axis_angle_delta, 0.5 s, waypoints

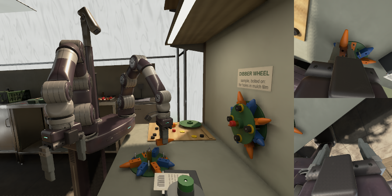R 230 -402 147, 1 -1 -100, 0 -100 1, 94. L 399 8 76, -1 1 -100, 66 -75 -1, 24. Base. Camera 634 -662 403, -43 89 -15, 90 43 -4

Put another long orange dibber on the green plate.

right position: 0.0 0.0 0.0; rotation: 0.98 0.21 0.01 0.1
left position: 2.5 -4.7 -2.8; rotation: -0.12 -0.16 0.98 3.9; gripper: 0.0
base: 0.0 0.0 0.0
